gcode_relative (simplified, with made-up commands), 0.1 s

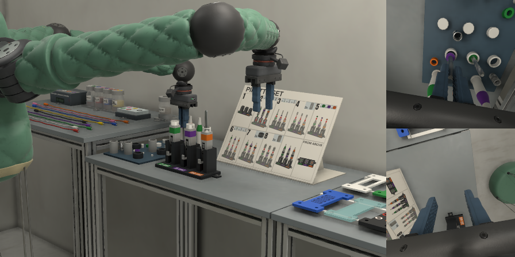R 726 -466 274, 0 0 -100, -100 -7 0, 46. L 936 149 99, 0 0 -100, 0 100 0, 9. Camera -619 -1731 591, 64 74 -20, 76 -65 0

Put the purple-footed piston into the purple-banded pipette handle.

T2 G91 G1 X-3.9 Y-6.5 Z20.0 A0.0 B0.0 C0.0 S0.4
